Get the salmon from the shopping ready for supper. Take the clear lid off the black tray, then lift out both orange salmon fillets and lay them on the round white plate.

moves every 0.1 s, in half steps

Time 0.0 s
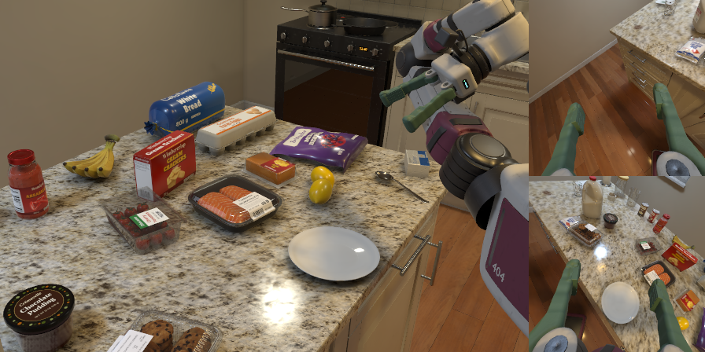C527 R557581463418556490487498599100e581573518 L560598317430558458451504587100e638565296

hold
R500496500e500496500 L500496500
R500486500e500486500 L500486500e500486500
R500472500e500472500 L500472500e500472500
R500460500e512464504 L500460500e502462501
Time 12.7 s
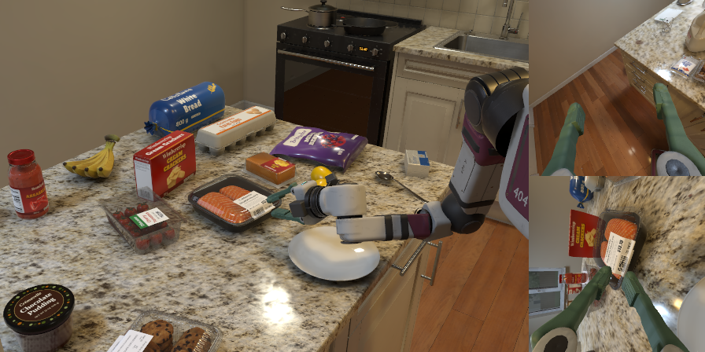C527 R508657510435545561533589469018e603640479 L561564317430558458451504587100e638531296

R500550491512500513500
R496544496507498508500
R496524500
R500508500
hold
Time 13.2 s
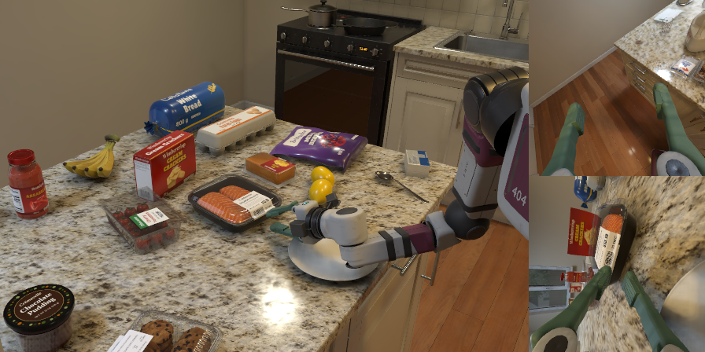C527 R508666509432536563527593475018e605641475 L560564318430558458451504587100e638531296

hold
hold
hold
R491478513494500495508
R484454528488500487500
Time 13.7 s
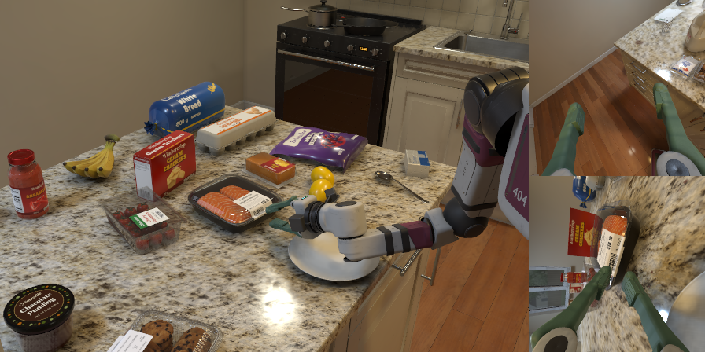C527 R507662511433540562529592472018e604641476 L560564317430558458451504587100e638531296

R474446538485500481500
R464452545483500480500
R456468552486500484500
R451488556490500488500
R457504550493500492500
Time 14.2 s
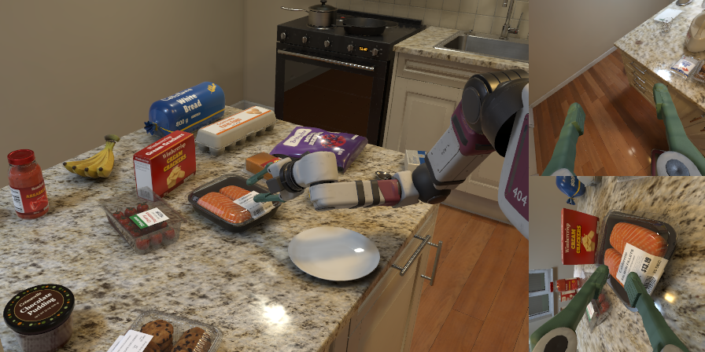C527 R496654524439557555542582462026e591632495 L560564318430558458451504587100e638531296

R468510537496502496500
R483518520497502496500
R497520505
R504516497
R504508496
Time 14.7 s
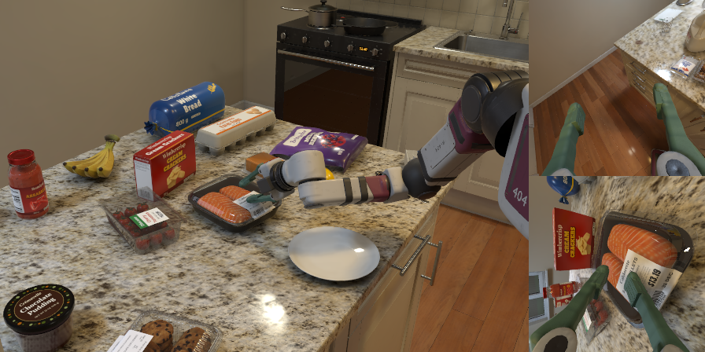C527 R493658528441559555543581460025e586630496 L560564317430558458451504587100e638531296

R508504493
R514504489500500500500
R516504486
R516504486
R516504486
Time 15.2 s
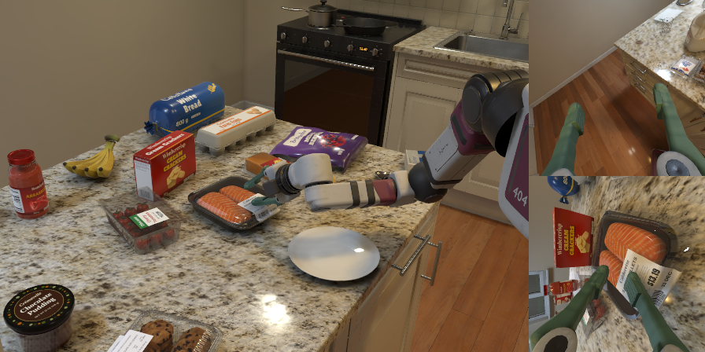C527 R496657525440558555543581460025e589632495 L560564317430558458451504587100e638531296

R515502488500500500493
R514492489
R516482486
R526482471504500504500
R537492454510500512500
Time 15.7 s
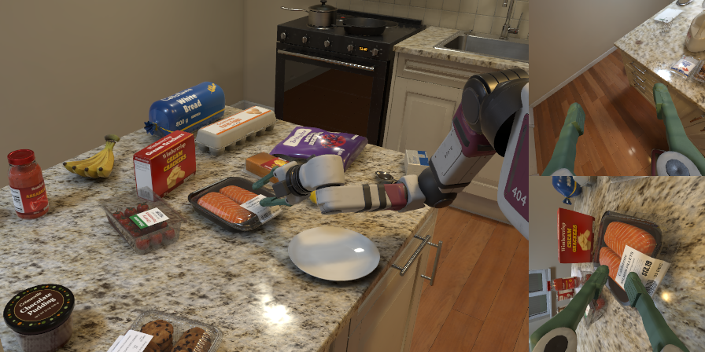C527 R502655519439556556541583462023e594633493 L560564318430558458451505587100e638531296

R541500445512500515500
R541508447514500516500
R525528463514500516500
R507546481513500513500
R497550492511500510500
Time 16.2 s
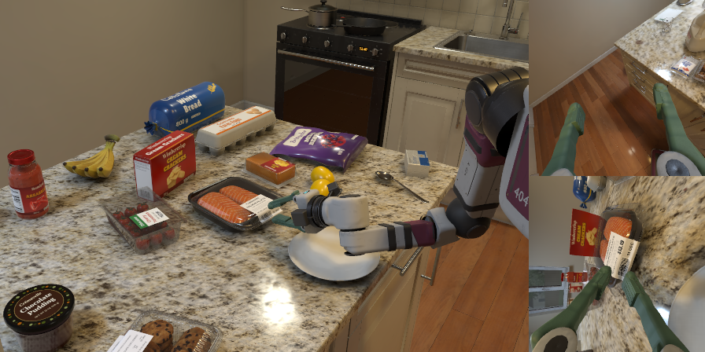C527 R509661509433539563529592474018e605641476 L561564317430558458451504587100e638531296

R496542498507500508500
R497524501
hold
R501498498500498500500
hold
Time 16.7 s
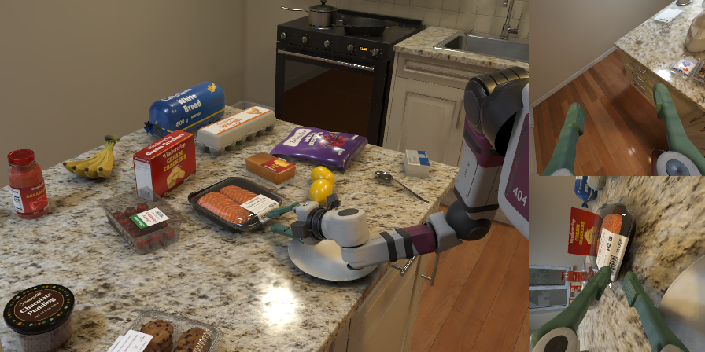C527 R508666508431536563527593476018e605641474 L560564317430558458451504587100e638531296

hold
R491500509
R486500515
R483500516
R483500516500498500500
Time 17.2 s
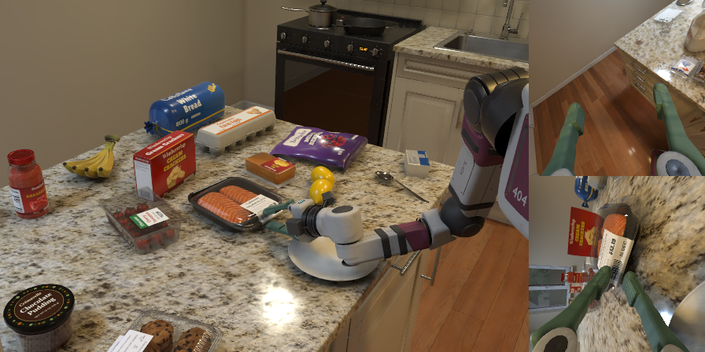C527 R505666511431536563527593476018e603641477 L560564318430558458451504587100e638531296

R484500514
R487500512
R493500505
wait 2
R501500498500500500482
hold
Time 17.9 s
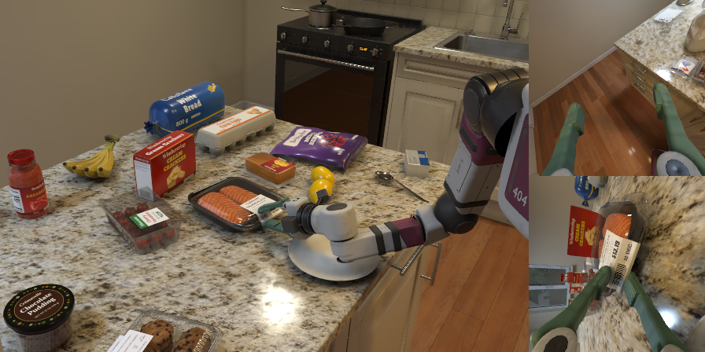C527 R503666513431536563527593476018e600640479 L560564317430558458451504587100e638531296

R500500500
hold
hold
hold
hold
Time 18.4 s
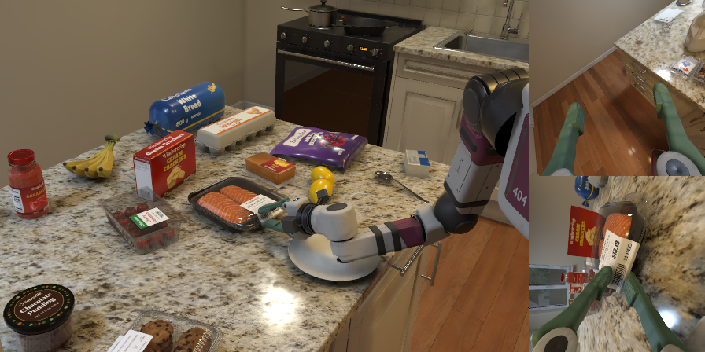C527 R503666513431536563527593476016e600640479 L560564317430558458451504587100e638531296

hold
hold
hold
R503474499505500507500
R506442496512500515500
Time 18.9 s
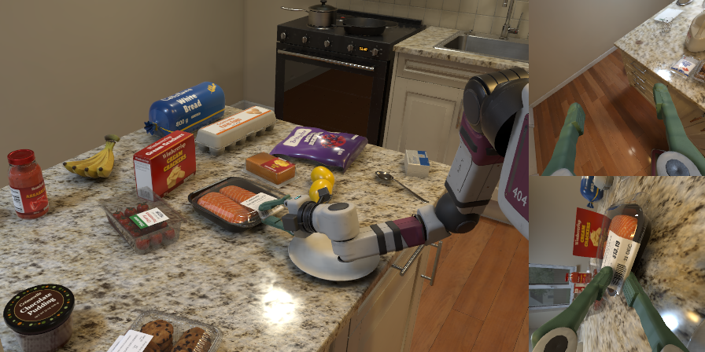C527 R503662513429531564523595479014e601640479 L560564317430558458451504587100e638531296

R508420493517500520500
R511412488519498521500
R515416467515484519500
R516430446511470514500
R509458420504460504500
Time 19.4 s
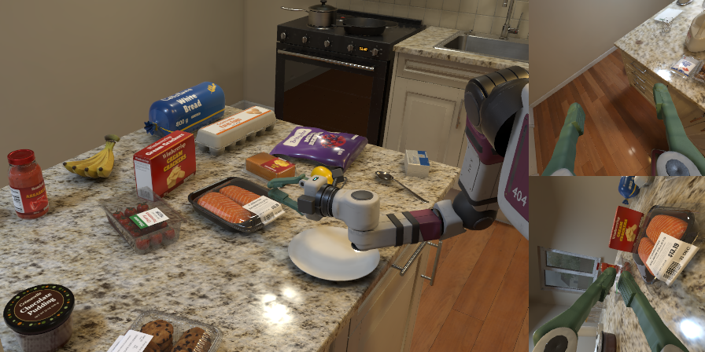C527 R506641504417511555510599494001e610639480 L560564317430558458451504587100e638531296

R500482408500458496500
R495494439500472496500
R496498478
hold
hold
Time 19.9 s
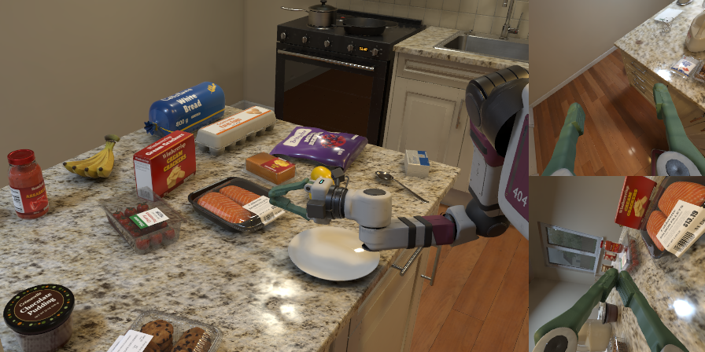C527 R506640493410514540513599495000e615639475 L560564317430558458451504587100e638531296

hold
hold
hold
R504516511497506496540
R509534522495512493540
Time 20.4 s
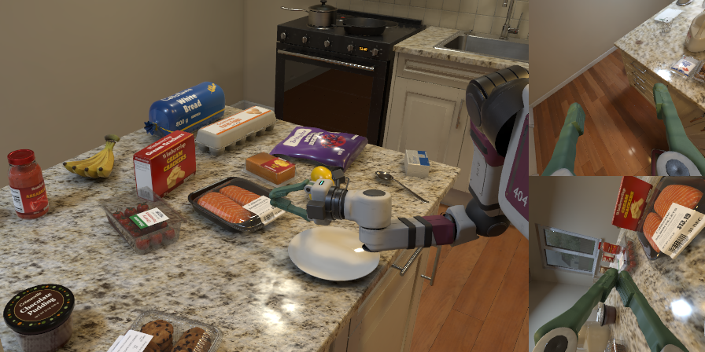C527 R507642495411516543514599494000e615639475 L560564317430558458451504587100e638531296

R510544530494516490540
R512548533492518489540
R513548531492518489540
R513548531492518489500
R513548531492518489500
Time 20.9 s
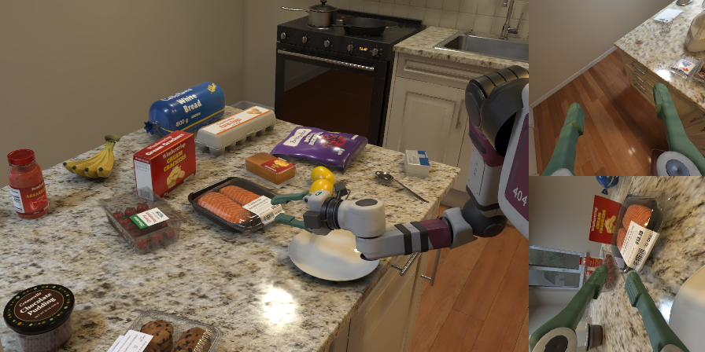C527 R510655503421527555522596484032e613640475 L560564317430558458451504587100e638531296

R511548530492518489500
R509544531494518490500
R503538533496514491500
R493524528496508494500
R484512523497504496500
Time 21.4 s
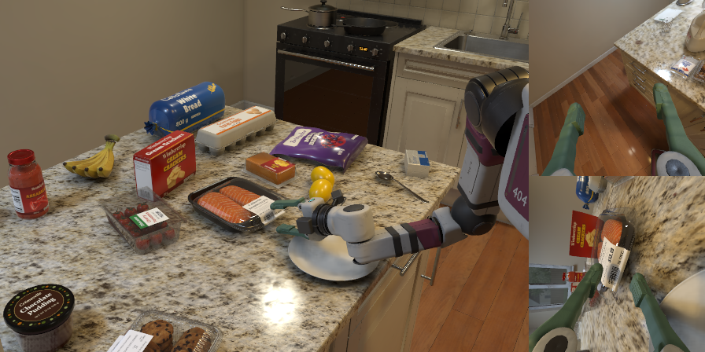C527 R510665512431536563527593476042e609640477 L560564318430558458451504587100e638531296

R478504520
R479500519
R481500515
R484500514
R491500509
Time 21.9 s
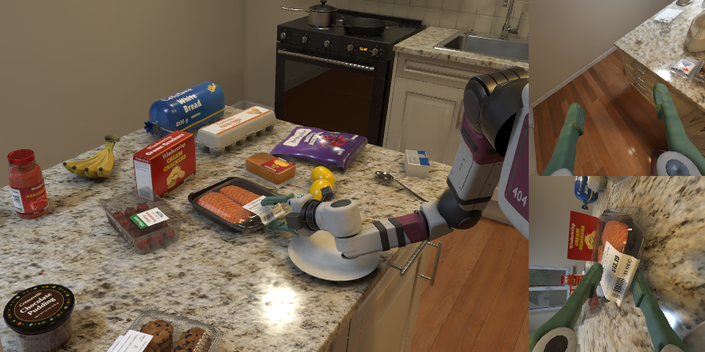C527 R505665516431536563527593476042e603639481 L560564318430558458451504587100e638531296

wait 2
R501500498500500500460
R500500500500500500460
R500500500500500500460
hold
R500500500500500500460
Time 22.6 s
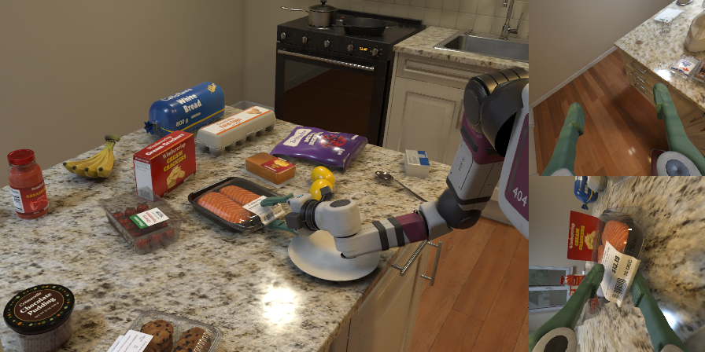C527 R505665516431536563527593476035e603639482 L560564317430558458451504587100e638531296

hold
hold
hold
hold
hold
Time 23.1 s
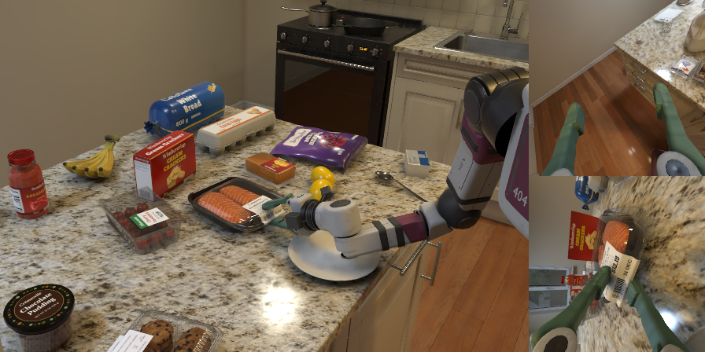C527 R505665516431535563526594476019e603639482 L560564317430558458451504587100e638531296

hold
hold
R500492500502500501500
R500480500504500504500
R500464500507500508500
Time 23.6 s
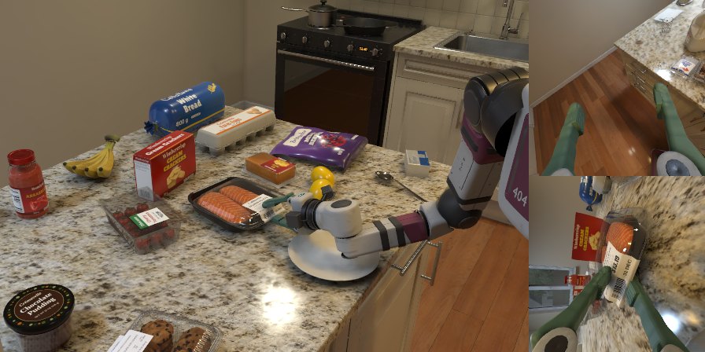C527 R505663516430532564524595478017e603639482 L560564317430558458451504587100e638531296

R501450498512500513500
R501440498514500516500
R503438499514500516500
R502450501513500513500
R500464500509500509500
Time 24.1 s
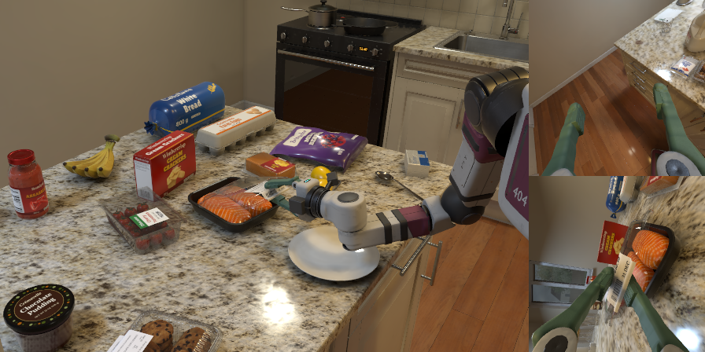C527 R505649516427517566512599489010e605638484 L560564317430558458451504587100e638531296

R500482500504500504500
hold
hold
hold
R498478504500500500500
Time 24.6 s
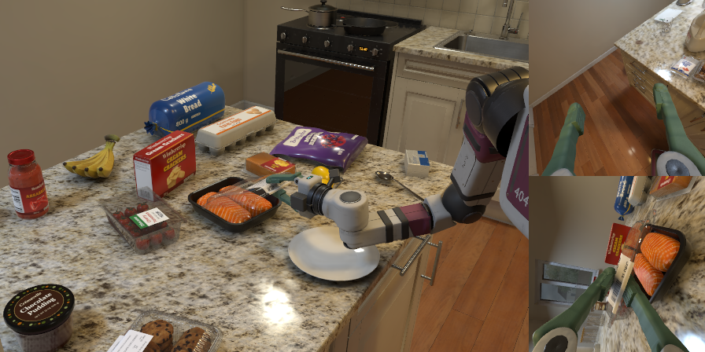C527 R506645516426510567508599493006e605638485 L561564317430558458451504587100e638531296

R501448498501500503500
R504434484503494504500
R507434468504488504500
R508452437503474504500
R504478408502462501500
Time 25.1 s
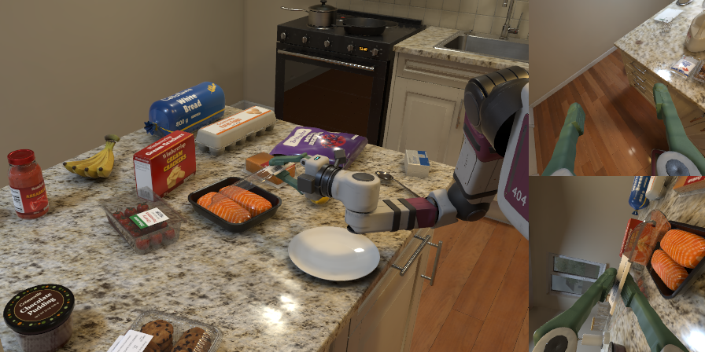C527 R507630508419506559505600496003e609637484 L560564318430558458451505587100e638531296

R485498398501458498500
R464508399499458497500
R451514403497460496500
R444520407496462494500
R443522408499464493500
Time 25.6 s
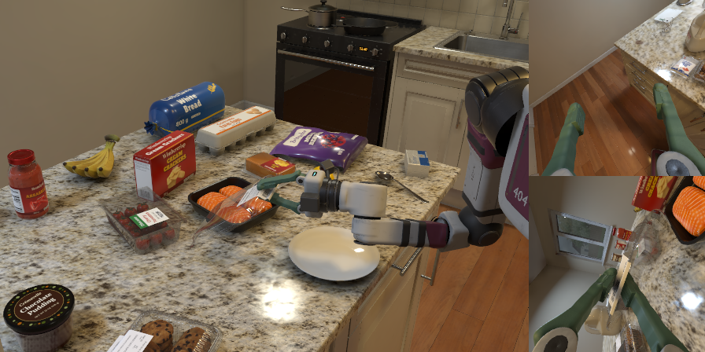C527 R498631481404509527509600498003e608642468 L560564317430558458451504587100e638531296

R450528414499466493500
R467548436497474492500
R485568463497484492500
R501572485498492490500
R513570497499498488500
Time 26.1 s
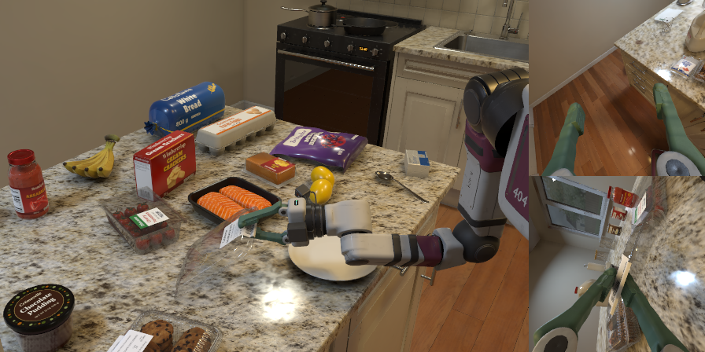C527 R491644467401515507515599499003e604644460 L560564317430558458451504587100e638531296

R517574502498500481500
R510578503498500477500
R505576503497502474500
R505572503498502472500
R505568503498500470500
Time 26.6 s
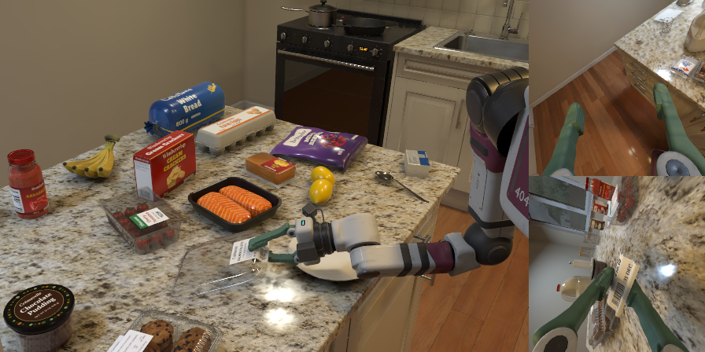C527 R496657466404526507526596498009e608643457 L561564317430558458451504587100e638531296

R507562504498500470500
R504550502498502472500
R502542501499502475513
R499532502499500479500
hold
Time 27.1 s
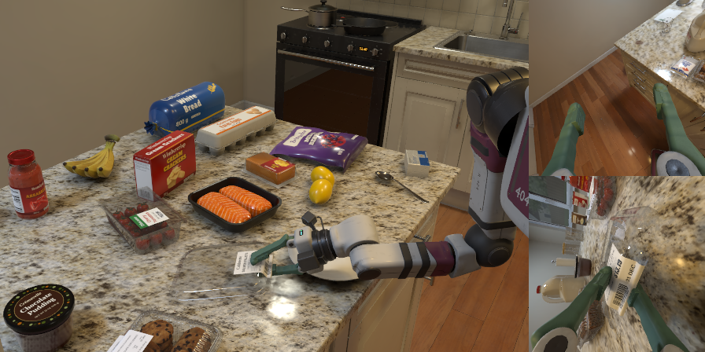C527 R498667466409541506541591497019e608643456 L561564317430557458451504587100e638531296

hold
hold
hold
R503498499
hold
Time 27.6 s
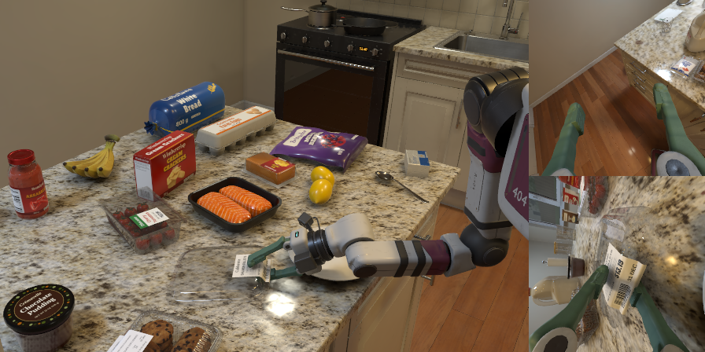C527 R498669466411545506545589497026e607644456 L560564317430558458451504587100e638531296

hold
hold
hold
hold
R521498499
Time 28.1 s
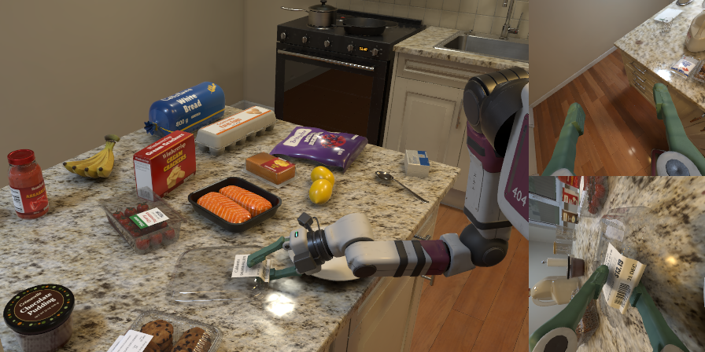C527 R497669466411545506545589497026e607644456 L560564318430558458451504587100e638531296

R541494498500502500500
R548484498
R544470498
R529448501503502504500
R511432505505504507500
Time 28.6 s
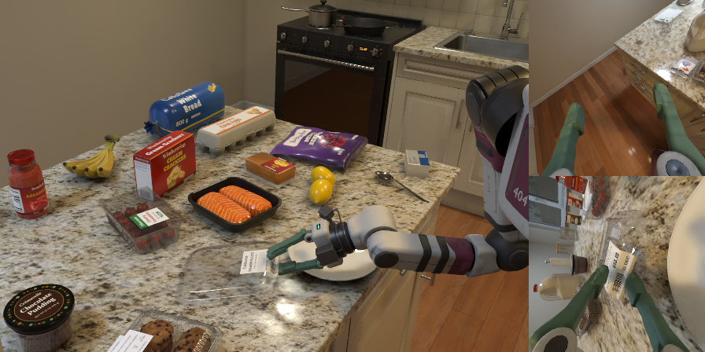C527 R508661466411544508544590497026e616642450 L560564317430558458451504587100e638531296

R497448510510506512500
R494476512514510516500
R495490515516512517500
R495490518518512518500
R495488515520506519534
